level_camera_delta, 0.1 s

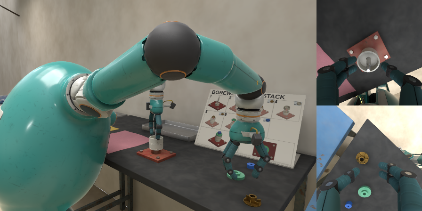R 239 273 579, 0 100 0, -100 0 2, 43, tips 0 -31 145, 12 29 146, -12 29 146. L -6 259 908, 0 100 1, 22 1 -98, 56, tips 0 36 145, 12 -37 146, -12 -36 146. Base. Camera 356, 0 15 99, 100 -1 0

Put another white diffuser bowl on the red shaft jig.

R521523492500508499501t500500500i500500500m500500500 L492459513500493500513t500507500i500494500m500494500 B500500500
